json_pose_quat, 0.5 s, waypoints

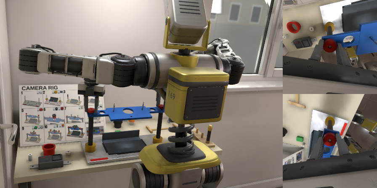R 336 -85 226, 0 0 -100, -87 -50 0, 32. L 335 265 225, 0 -1 -100, -41 -91 1, 33. Base. Camera -772 477 668, 88 -36 -30, -35 -93 8
{"right": {"position": [0.336, -0.085, 0.226], "rotation": [0.000, -0.865, 0.502, -0.003], "gripper": 0.032}, "left": {"position": [0.335, 0.265, 0.225], "rotation": [0.003, 0.978, -0.209, 0.000], "gripper": 0.033}, "base": [0.000, 0.000, 0.000]}

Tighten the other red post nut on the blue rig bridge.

{"right": {"position": [0.336, -0.084, 0.226], "rotation": [0.002, -0.891, 0.453, -0.001], "gripper": 0.047}, "left": {"position": [0.336, 0.265, 0.225], "rotation": [0.003, 0.989, -0.149, 0.000], "gripper": 0.048}}
